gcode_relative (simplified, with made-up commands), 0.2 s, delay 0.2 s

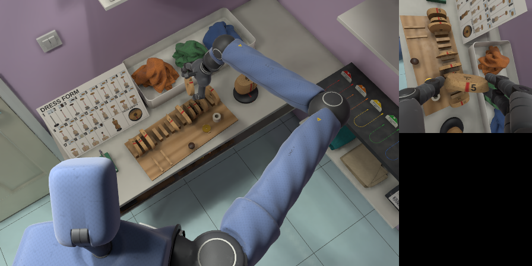R 863 -11 257, 12 42 -90, 85 43 32, 84, tips 0 -56 177, 15 52 178, -15 48 177. Base. Camera -58 -271 1668, 44 12 -89, 16 -99 -5

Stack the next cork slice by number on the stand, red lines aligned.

G91 G1 X27.8 Y-37.9 Z33.5 A12.4 B0.7 C-8.7 S69.0
